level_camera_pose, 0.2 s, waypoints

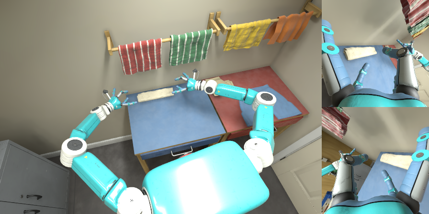R 67 844 747, -91 21 37, 18 98 -11, 46, tips 0 -30 123, 97 0 107, 0 30 123, -84 0 117. L -256 851 664, 62 21 76, 14 -98 15, 46, tips 0 30 123, 98 0 107, 0 -29 123, -85 0 117. Base. Camera 1868, -4 83 56, 100 5 0
R517711437409521537518598489046t500500500i500500500m500500500r500500500 L436713416562521576514402515046t500500500i500500500m500500500r500500500 B500500500

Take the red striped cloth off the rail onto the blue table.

R514706436411497546497600501047t500501500i502500498 L437708416556497583501400496045i501500499
